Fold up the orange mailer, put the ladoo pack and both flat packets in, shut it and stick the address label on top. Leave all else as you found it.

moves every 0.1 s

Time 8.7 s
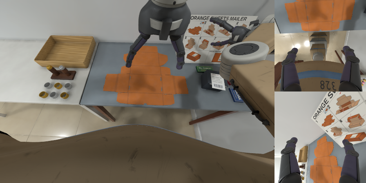C564 R599586377455539580555583491126t500426646i500574647e575558299 L511557297500600500600500497126t500575646i500426647e457481274 E503563

R499497498500500499500
R499496499500499497500
R499494500499497495500
R500491502499496491500
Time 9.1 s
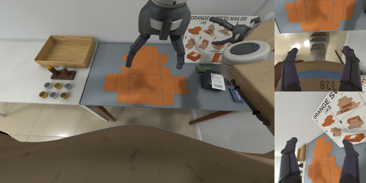C564 R599585377455542579560580492126t500426646i500574647e575557299 L511557297500600500600500497126t500575646i500426647e457481274 E503563

R500488504498495488500e501497501
R498485505498494485500e498499501
R496482507497492481500e498499501
R493480509497491478500e498498501
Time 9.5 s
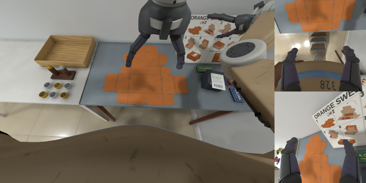C564 R599579381459556572579562497126t500426646i500574647e575557299 L511557297500600500600500497126t500575646i500426647e457481274 E503563

R488479510497490476500e497498501
R483480511496490474500e496499501
R476480512496489471500e495499500
R470484511496488470500e495500500
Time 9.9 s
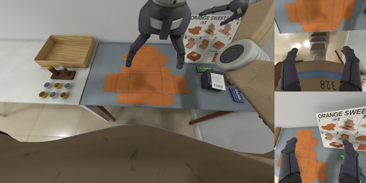C564 R591572386475574562596526508126t500426646i500574647e574557299 L511557297500600500600500497126t500575646i500426647e457481274 E503563

R463488510496487468500e494501500
R458495507496488468500e494503500
R454502504496487468500e493504499
R454510500496487468500e494504499
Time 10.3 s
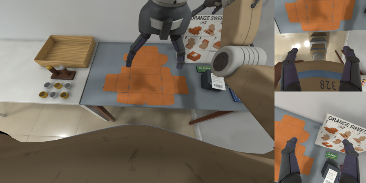C564 R575572389503584554594480526126t500426646i500574647e572558299 L511557296500600500600500497126t500575646i500426647e457481274 E503563

R454517496496487468500e494504499
R457524493497486469500e493507498
R462529489497486471500e494506498
R467533486497487472500e495505498
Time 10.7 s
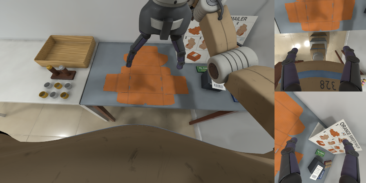C564 R558583386531578554569442544126t500426646i500574647e569561298 L511557296500600500600500497126t500575646i500426647e457481274 E503563

R474535483496488474500e495506498
R482534482496489477500e495505498
R487532482497489479500e496504498
R492527484497490482500e497503499
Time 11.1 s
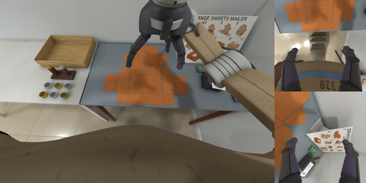C564 R552596379546568557541426554126t500426646i500574647e568564297 L511557296500600500600500497126t500575646i500426647e457481274 E503563

R495523485497492486500e497503499
R497519487498494488500e497502499
R499513490498495491500e498501500
R500508493498497495500e498500500
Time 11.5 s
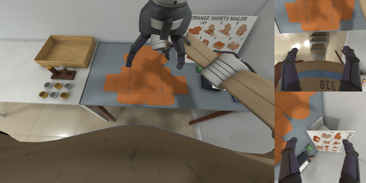C564 R551605374553559561519422559126t500426646i500574647e567566296 L511557296500600500600500497126t500575646i500426647e457481274 E503563

R500503496499499498500
hold
hold
hold
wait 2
